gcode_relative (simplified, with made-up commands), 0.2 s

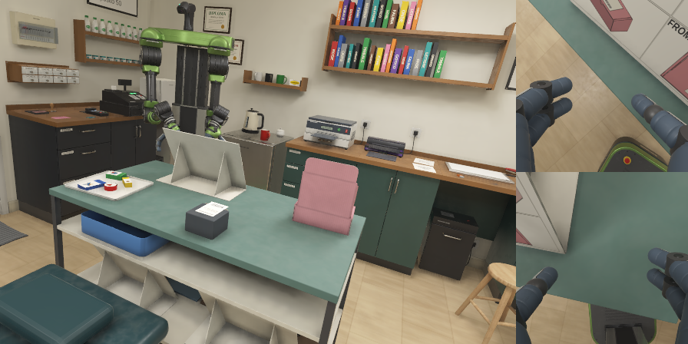R 495 88 971, 32 1 -95, 1 -100 0, 91, tips 0 -55 145, 12 54 147, -12 54 147. L 476 362 992, 35 39 -85, 43 -87 -23, 60, tips 0 39 145, 12 -38 146, -12 -38 147. Base. Camera 2169 758 1439, -95 -9 -29, -13 98 12

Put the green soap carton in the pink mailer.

T1 G91 G1 X0.0 Y0.0 Z0.0 A0.0 B0.0 C0.0 S91.7
T2 G91 G1 X0.0 Y0.0 Z0.0 A0.0 B0.0 C0.0 S60.1
M100 (base) 17.4 -50.9 -0.8
